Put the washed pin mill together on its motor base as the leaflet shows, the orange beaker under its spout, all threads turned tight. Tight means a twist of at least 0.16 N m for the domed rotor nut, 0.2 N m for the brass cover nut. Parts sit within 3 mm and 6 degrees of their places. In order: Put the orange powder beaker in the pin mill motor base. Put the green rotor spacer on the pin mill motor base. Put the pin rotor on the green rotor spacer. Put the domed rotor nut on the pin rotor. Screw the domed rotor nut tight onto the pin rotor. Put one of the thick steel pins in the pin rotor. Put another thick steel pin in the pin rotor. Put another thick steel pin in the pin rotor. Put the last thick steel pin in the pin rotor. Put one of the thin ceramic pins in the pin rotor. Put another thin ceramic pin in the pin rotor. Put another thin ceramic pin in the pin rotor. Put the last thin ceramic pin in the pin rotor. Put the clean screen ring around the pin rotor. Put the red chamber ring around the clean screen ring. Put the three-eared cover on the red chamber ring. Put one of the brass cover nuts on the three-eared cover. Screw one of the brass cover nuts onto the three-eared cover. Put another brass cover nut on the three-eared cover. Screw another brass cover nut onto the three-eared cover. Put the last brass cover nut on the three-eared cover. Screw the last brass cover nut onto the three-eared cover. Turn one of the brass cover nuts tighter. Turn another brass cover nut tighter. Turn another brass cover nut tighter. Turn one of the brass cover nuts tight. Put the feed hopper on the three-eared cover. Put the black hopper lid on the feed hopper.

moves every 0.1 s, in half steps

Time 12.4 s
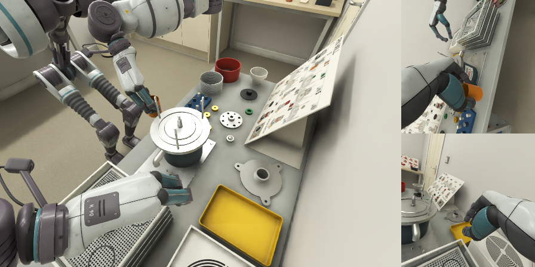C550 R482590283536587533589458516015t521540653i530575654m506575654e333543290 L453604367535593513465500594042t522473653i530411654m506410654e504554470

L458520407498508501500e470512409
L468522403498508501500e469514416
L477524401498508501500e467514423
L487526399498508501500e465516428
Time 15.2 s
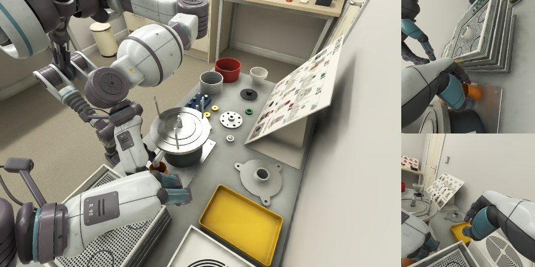C550 R481590283536587533589458516015t521540653i530575654m506575654e333544290 L466619314536593509474501597042t521473653i530411655m506410655e490563438

hold
L500502500500502500500t500489498i500506499m500504499
L500502500500504500500t500496500i500502500m500501500
L500502500500502500500t500501500i500499500m500499500
L500502500500498500500
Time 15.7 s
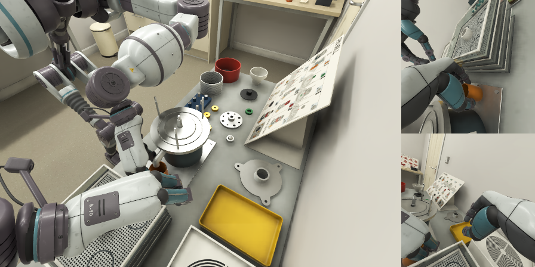C550 R481590283536587533589458516015t521540653i530575654m506575654e333544290 L466619313536593508475501597044t521475653i530410655m506409655e490563438

Li500499500m500499500
L500502500500502500500t500501500i500499500m500499500
L500500500500504500500t500503500i500497500m500497500
Lt500507500i500493500m500494500
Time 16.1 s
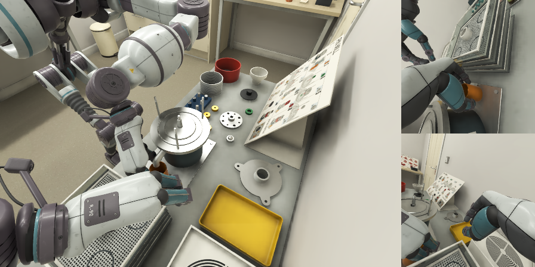C550 R481590283536587533589458516015t521540653i530575654m506575654e333544290 L466619313536593508476501597047t521476653i530409655m506408655e490563438

Lt500508500i500492500m500493500
Lt501505500
hold
L500498500
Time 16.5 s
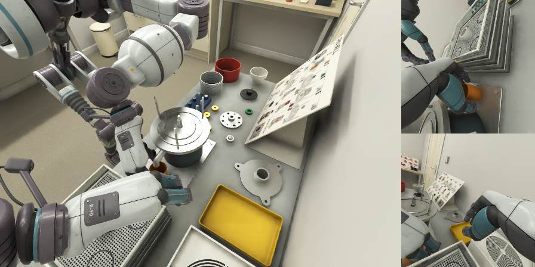C550 R481590283536587533589458516015t521540653i530575654m506575654e333544290 L466619313536593508476501597062t521483653i530401655m506401655e490563439

L496488500
L490472498
L483454496
L479440496e493462488
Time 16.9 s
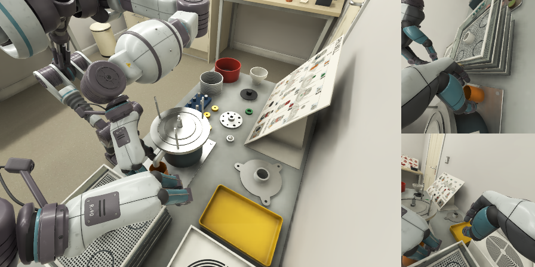C550 R482590283536587533589458516015t521540653i530575654m506575654e333544290 L464614313536593508476501597062t522483653i530400655m506401655e490561438

L480420500499500503500e495452493
L487404505499500507500e502450504
L503402518499502509500e510454518
L518412527499502507500e518462532
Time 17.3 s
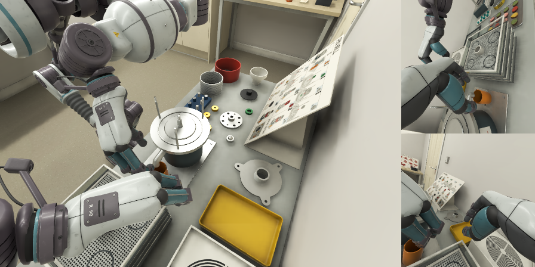C550 R481590283536587533589458516015t521540653i530575654m506575654e333543290 L461596314533594507477501597062t522483653i530400655m506400655e490551439

L522424526498500505500e514466529
L515446520500500504500
L507466510
hold
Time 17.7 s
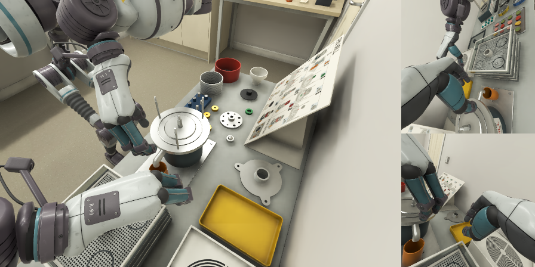C550 R481590284536587533589458516015t521540653i530575654m506575654e333543290 L464583319530595506477501597062t522483653i530400655m506400655e493546444

hold
hold
Lm500500499
Lt500504501i499496501m500506497
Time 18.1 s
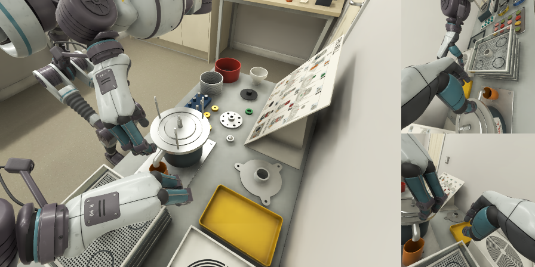C550 R482590283536587533589458516015t521540653i530575654m506575654e333543290 L464583319530595506477501597062t522483653i530400655m506401654e493546444

Lt500513501i497486501m500526485
Lt500522500i494481500m501540463
Lt500524498i493477497m502535453
Lt500518497m502517462
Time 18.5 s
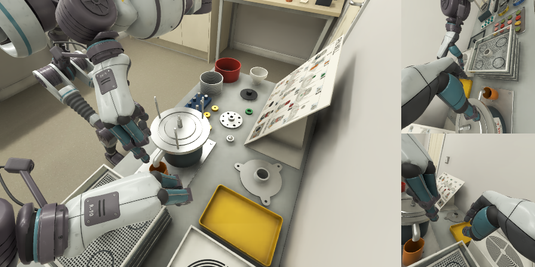C550 R481590283536587533589458516015t521540653i530575654m506575654e333543290 L464583319530595506477501597079t522509653i523375654m507444610e493546444

Li498492498m501504477
Lt500503499i499498499m501501489
Lm500500495
hold
L503500501t500493502i500502501
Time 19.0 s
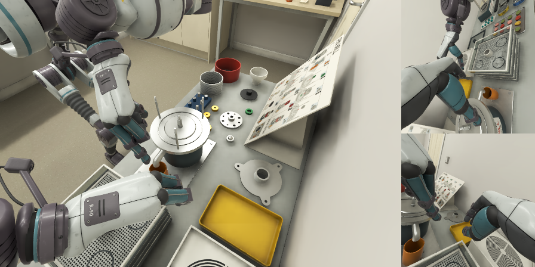C550 R481590283536587533589458516015t521540653i530575654m506575654e333543290 L464583319530595506477501597083t521514652i522374654m508446593e493546444

L512496508t500490502i500505501
L528490519t500488501i500508500
L549476534499500503500t500489500i500509500
L567466545500500504500t500490500i500509500
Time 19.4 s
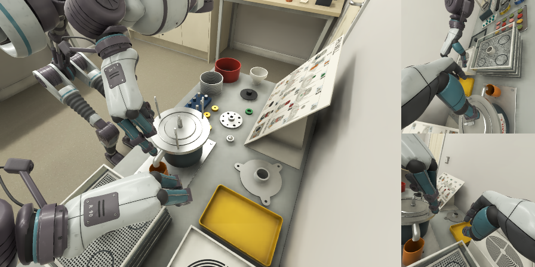C550 R481590283536587533589458516015t521540653i530575654m506575654e333543290 L470581322530595506477501597065t522500654i522383655m508446593e495546448

L580462555499500509500t500490500i500509500e532492575
L583466563498502512500t500491499i500510500e534498585
L585478568497502512500t500490494i500510494e533514588
L585496573497502514500t501490487i501510488e530524591
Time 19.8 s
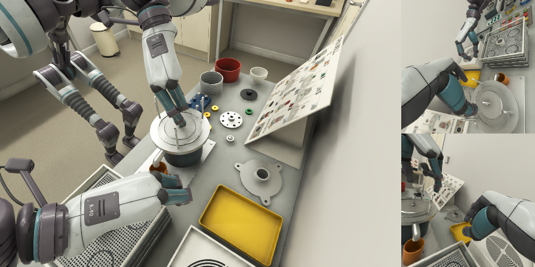C550 R481590283536587533589458516015t521540653i530575654m506575654e333543290 L484575333524597505478501598049t522489653i522394654m508446593e502546465

L585514573499502513500t502490483i502509484
L581528574498502512500i502509487
L576544572497500514500t501495493i501504493
L575550568497500514500t500497497i500500499e512544584
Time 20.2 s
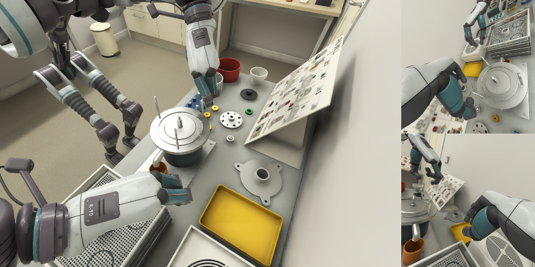C550 R481590283536587533589458516015t521540653i530575654m506575654e333543290 L501578349515599502479501598030t524477636i524408637m508446593e507555485

L571558565499502513500t500495498i499500502m500500499e508540579
L570560564498502512500t500502500i500500499
L570564564498502512500t500499500i500503498
L572564563497502514500t501499499i501502497
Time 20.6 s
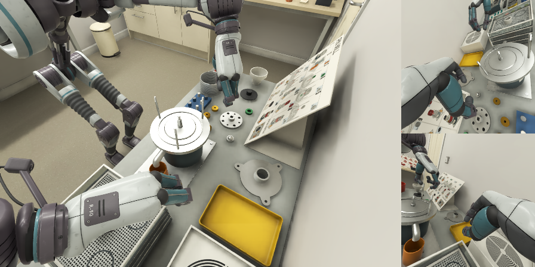C550 R481590283536587533589458516015t521540653i530575654m506575654e333543290 L516590362506600501481501598027t524475634i524409636m508446592e508564500

L571564561497500514500t500501500i500501500m500500501e495540559
L573562560499500513500t500500499e493534555
L573560558498502512500t500499500e493532544
L573560558498502512500t500499500e492534538
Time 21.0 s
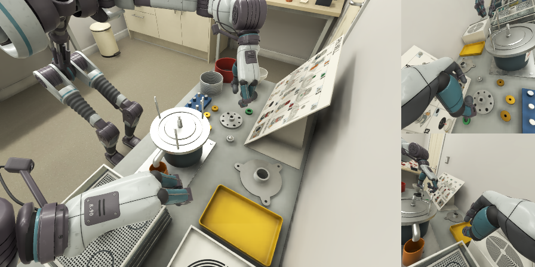C550 R481590283536587533589458516015t521540653i530575654m506575654e333543290 L533605377495600499482500598025t524474633i525410635m508446593e506572511

L569552555498500510500e494526531
L563542551
L549528540501500502500
L536520528
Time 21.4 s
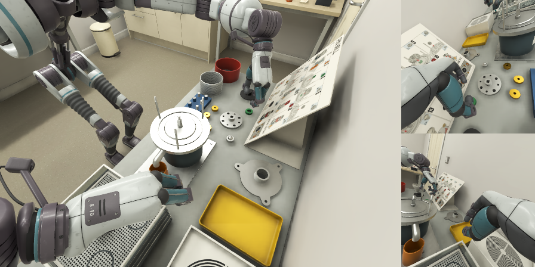C550 R482590284536587533589458516015t521540653i530575654m506575654e333543290 L546614387490599498482500598025t524473633i525410635m508446593e505577517

L520510516
hold
hold
hold
hold
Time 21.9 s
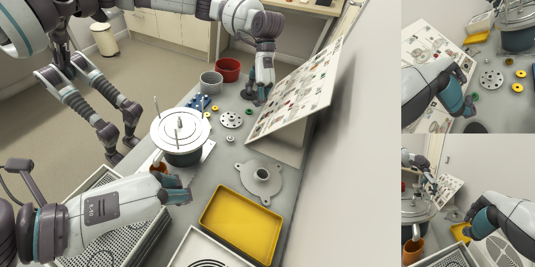C550 R481590283536587533589458516015t521540653i530575654m506575654e333543290 L548615389490599498482500598025t524473633i525410635m508446593e505577518

L501518497
L501538497500498500500
L502554499
L502558499498498501500e495522504
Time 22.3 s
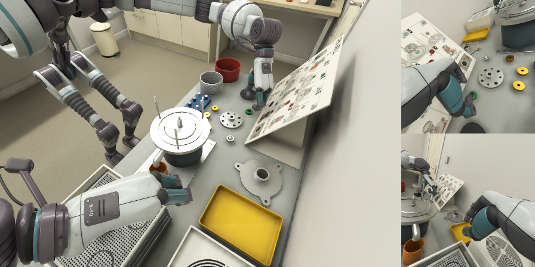C550 R481590283536587533589458516015t521540653i530575654m506575654e333543290 L548622389490599498481500598025t524473633i525410635m508446593e504580518

L500552500
L500542500
L500530500
L500520500
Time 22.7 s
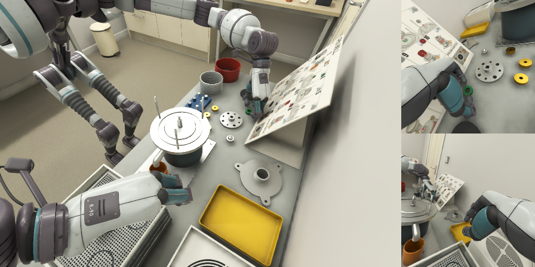C550 R482590283536587533589458516015t521540653i530575654m506575654e333543290 L548630389489599497481500598025t524473633i525410635m508446593e503584518

L500510500
hold
hold
hold
Lt500497500i501504500
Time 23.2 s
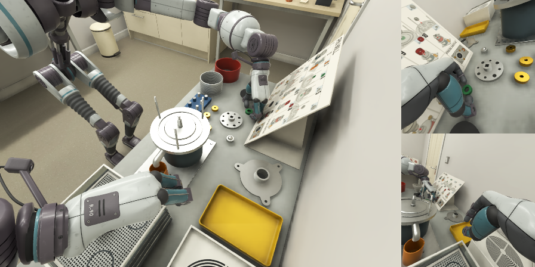C550 R481590283536587533589458516015t521540653i530575654m506575654e333543290 L548632389490599497481501598025t524473633i525410635m508446593e503585518

L500500500500502500500t500493500i501507500
L500500500500504500500t500490500i501510500
Lt500490500i501510500
Li501505500
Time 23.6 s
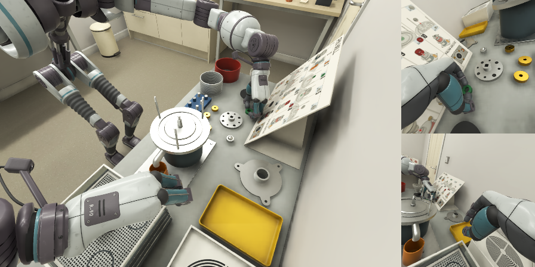C550 R481590283536587533589458516015t521540653i530575654m506575654e333543290 L548632389490599497482501598011t524464634i526420636m508446593e503585518

Lt500506499i500501499m500500499
L500504500t500505499i500503498m500500497
L500506500t500502499i500504498m500501496
L500506500t501497499i501505499m500500496
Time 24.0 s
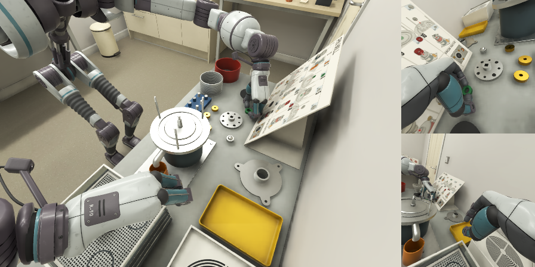C550 R481590283536587533589458516015t521540653i530575654m506575654e333543290 L548633389490599497482501598014t524468633i526422635m508446591e503585518

L498506501t500497499m500500496
Lt500497499i501504499m500500496
Lm500500496
Lm500500496
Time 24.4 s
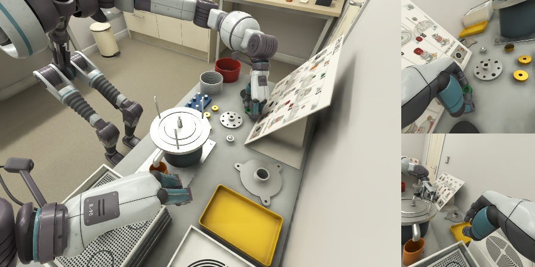C550 R481590283536587533589458516015t521540653i530575654m506575654e333543290 L548633389490599497482501598011t525466633i527422635m508446585e503585518

Lm501500496
hold
L500498500m500499497
L502490499
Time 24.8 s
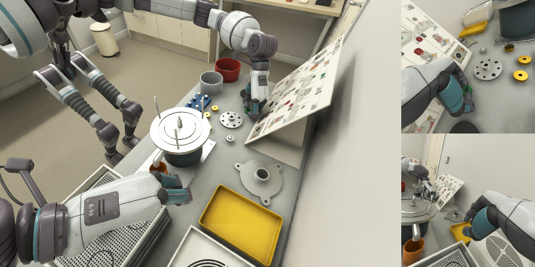C550 R481590283536587533589458516015t521540653i530575654m506575654e333543290 L548633389490599497482501598012t525466633i527422635m509445580e503585518

L498474496
L493454494i500505498m500499498
L482432488500498500500
L469414478500494500500e510458493
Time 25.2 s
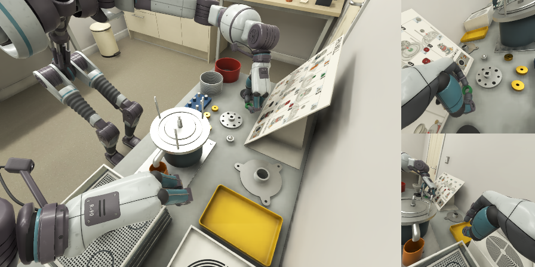C550 R482590283536587533589458516015t521540653i530575654m506575654e333543290 L546622387490599497481501598012t525466633i526422635m509444578e504582517

L457406466500490500500
L449408461502490499500
L443416457500490500500
L439418454500488500500
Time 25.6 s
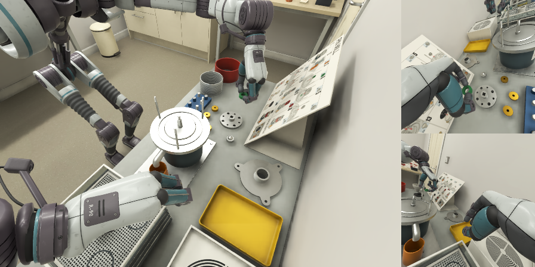C550 R481590283536587533589458516015t521540653i530575654m506575654e333543290 L536605380490599497475501597012t525466633i526422635m509444578e506573514

L436422451500488500500e508458468
L433424450500488500500e508454462
L431430449500488500500e506458458
L427434446500488500500e505462450
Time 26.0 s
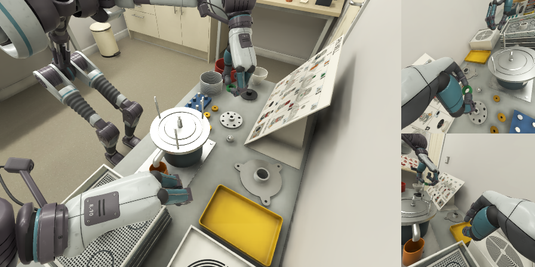C550 R481590283536587533589458516015t521540653i530575654m506575654e333543290 L520588368491599496465501594012t525466633i526422635m509444578e507565506

L426442442500488500500e503464445
L422446440500488500500e500464439
L417456437500490500500e498466434
L414468436500490500500e496470428
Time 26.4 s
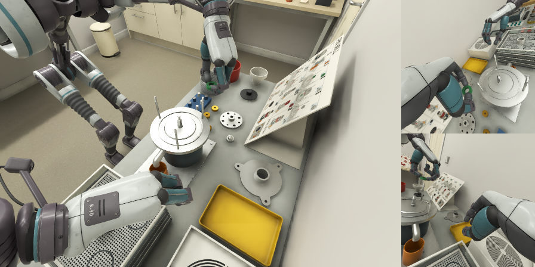C550 R481590283536587533589458516015t521540653i530575654m506575654e333543290 L506578357491599495458500591012t525466633i526422635m509444578e508557494

L414484435500488500500e493478427
L415500434500488500500e490486426
L426518442498492501500e489498433
L440536456498496501500
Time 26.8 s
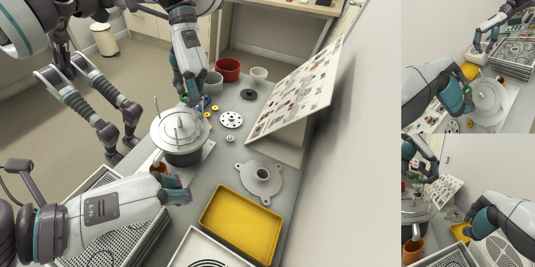C550 R481590283536587533589458516015t521540653i530575654m506575654e333543290 L487579342491599495451500587012t525466633i526422635m509444578e506554479

L462546473500498500500
L484542487
L496532495
L500526500
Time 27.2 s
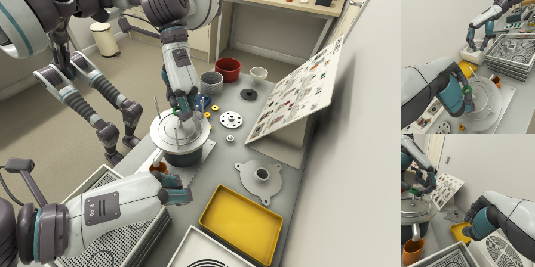C550 R482590283536587533589458516015t521540653i530575654m506575654e333543290 L483587340491599495450500587012t525466633i526422635m509444578e505558474

L500516500
hold
Lt498499500
hold
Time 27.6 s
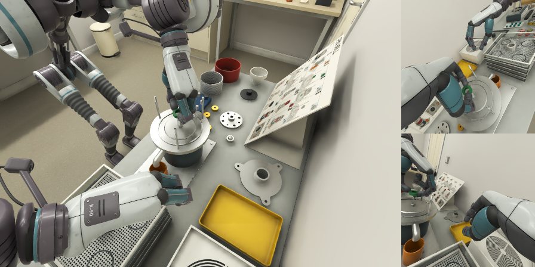C550 R481590283536587533589458516015t521540653i530575654m506575654e333543290 L483588340491599495450500587012t524466633i526422635m509444578e505560475

hold
L501500502498500501500
L501502502496500502500
L502504499497500503500
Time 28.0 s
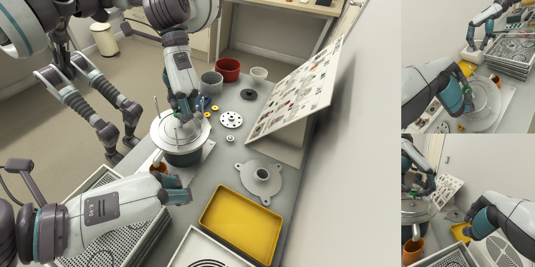C550 R481590283536587533589458516015t521540653i530575654m506575654e333543290 L483588340491599493450501587012t524466634i526422635m509444578e505560475

L500506500
L500506500
L500508500
L500508500
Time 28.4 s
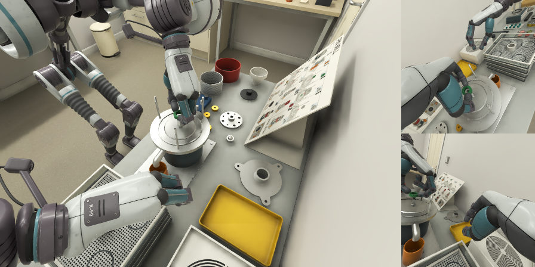C550 R481590283536587533589458516015t521540653i530575654m506575654e333543290 L484589340490599493450501587012t524466634i526422635m509444578e505562476

L500508500
L500506500
L500510500e501496502
L500512500
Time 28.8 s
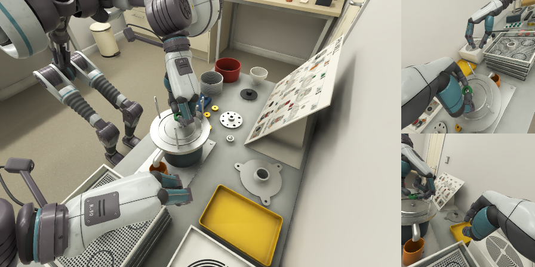C550 R482590283536587533589458516015t521540653i530575654m506575654e333543290 L484592340490599493450501587012t524466634i526422635m509444578e505562476

L500512500
L500510500
L500510500
L500512500
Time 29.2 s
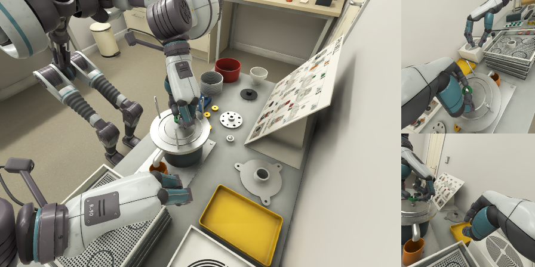C550 R482590283536587533589458516015t521540653i530575654m506575654e333543290 L483594340490599493450501587012t524466634i526422635m509444578e505563476

L500512500
L500512500
L500512500
L500514500
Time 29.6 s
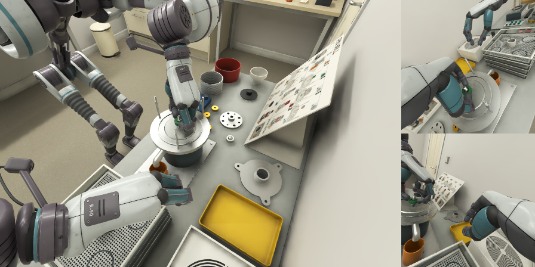C550 R481590283536587533589458516015t521540653i530575654m506575654e333543290 L484596340490599493450501587012t524466634i526422635m509444578e505564477

L500514500
L500512500
L500510500
L500512500
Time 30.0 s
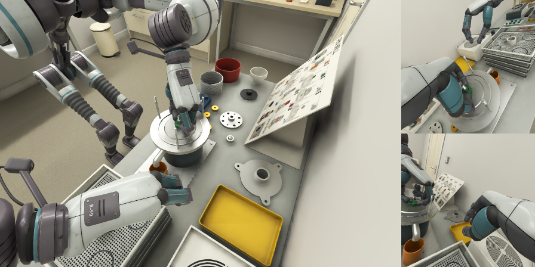C550 R481590283536587533589458516015t521540653i530575654m506575654e333543290 L483599340490599493450501587012t524466634i526422635m509444578e505566477

L501512502
L501510502
L500500500
hold
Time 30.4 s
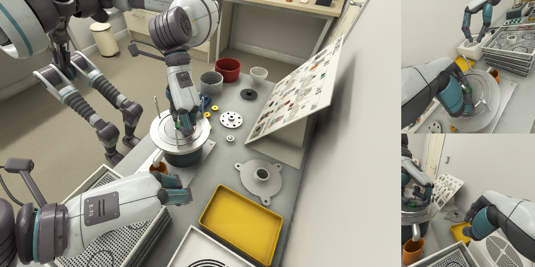C550 R481590283536587533589458516015t521540653i530575654m506575654e333543290 L483600340490599493450501587012t524466633i526422635m509444578e505567477

hold
hold
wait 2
L501500502500502500500t501499499
L501500502500504500500t500499499i500502499
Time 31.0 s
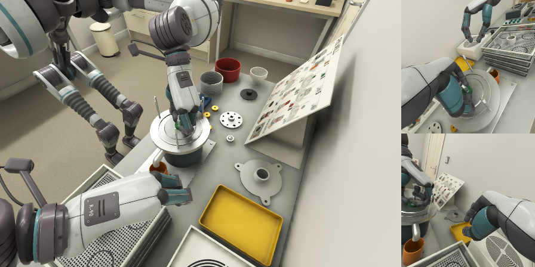C550 R481590283536587533589458516015t521540653i530575654m506575654e333543290 L484600340490599493451501587012t524466633i526422635m509444578e505567477

L501500502500500500500t499500500i500499500
Lt499501500
Li500499500
L500500500500502500500t500502500i500499500
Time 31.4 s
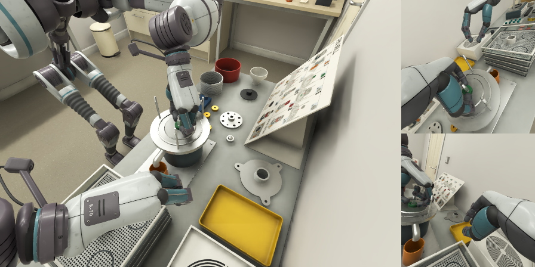C550 R481590283536587533589458516015t521540653i530575654m506575654e333543290 L484600340490599493451501587014t524467633i526421636m509444578e505567477

Lt500503500i500498500
Lt500506500i499493499m500501502
Li499492499m500501507
Li499494500
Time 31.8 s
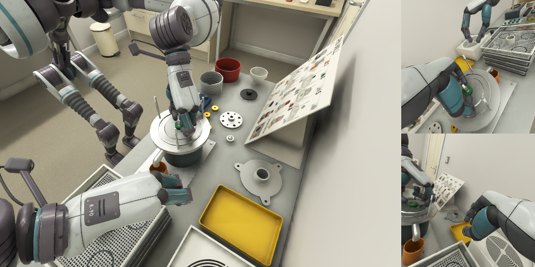C550 R481590283536587533589458516015t521540653i530575654m506575654e333543290 L484600340490599493451501587023t523473633i525413635m509445583e505567477

Lt501500500m500500507
L500490500m500500507
L500478500m500500507
L500464500
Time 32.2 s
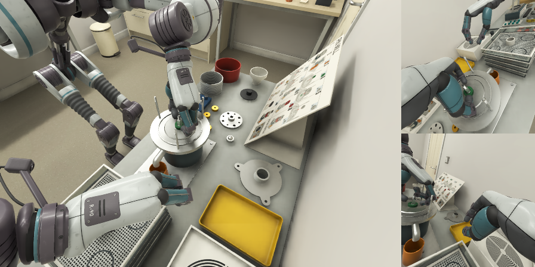C550 R482590283536587533589458516015t521540653i530575654m506575654e333543290 L484597340490599493451501587023t524472633i525412635m509445592e505566477

L500454500m500500502
L509444505501500497500
L517442510e503460507
L521450513501500497500
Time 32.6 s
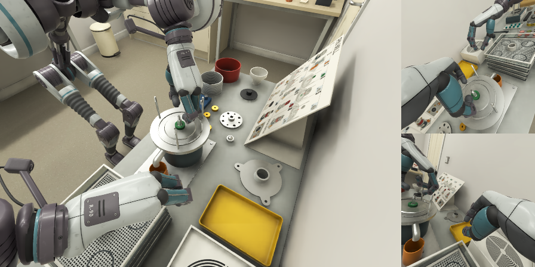C550 R481590283536587533589458516015t521540653i530575654m506575654e333543290 L485587341491599494451501587023t524472633i525412635m509445593e505560477

L523460512503500497500
L515480509
hold
hold
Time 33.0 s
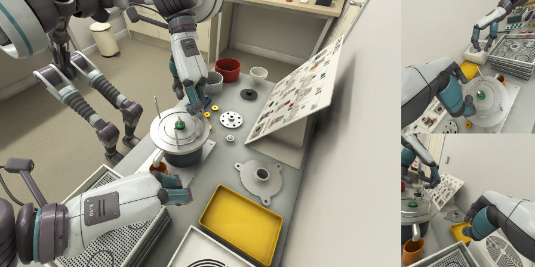C550 R481590283536587533589458516015t521540653i530575654m506575654e333543290 L488582343492600495451501587023t524472633i525412635m509445593e506556478

L500500500
hold
Lt500502504i500495506m499500505
Lt500513515i501482517m499497525
Lt502526519i505468518m498472550
Lt498533513i508468509m500434552
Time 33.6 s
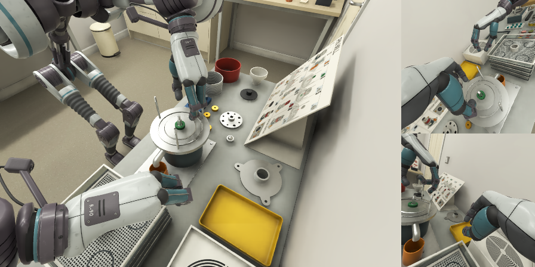C550 R481590283536587533589458516015t521540653i530575654m506575654e333543290 L488582343492600495451501587050t525486649i526391653m507440623e506556478

Lt497526504i507483502m501438532
Lm503458509
Lt498506498i502497499m502481500
hold
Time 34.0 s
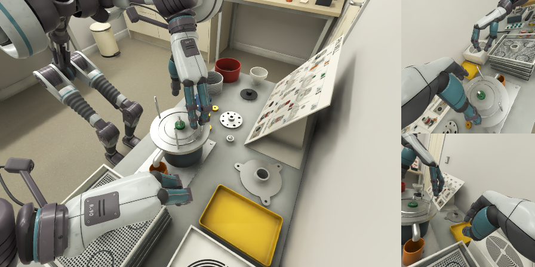C550 R481590283536587533589458516015t521540653i530575654m506575654e333543290 L488582343492600495451501587118t522512652i533373655m509374655e506556478

hold
L513500510t500494502i500499500m500502500
L528496521t500490502i500502499m500506500
L546476531t500487501i500505499m500509500
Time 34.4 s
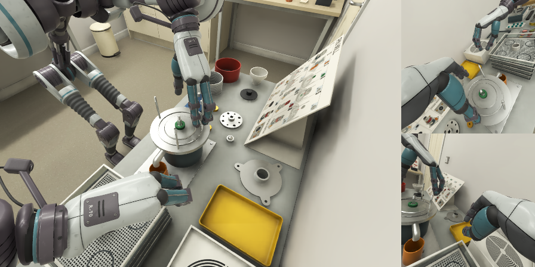C550 R481590283536587533589458516015t521540653i530575654m506575654e333543290 L491582345492600495451501587113t521508653i533376655m509373654e506557480

L558456539501500497500t500488500i500508499m500510500
L570446548t500490500i500509500m500510500e505470543
L575454555503498497500t500491500i500510500m500511500e506474554
L579482562502498495500t500490500i500510500m500511500e505490559
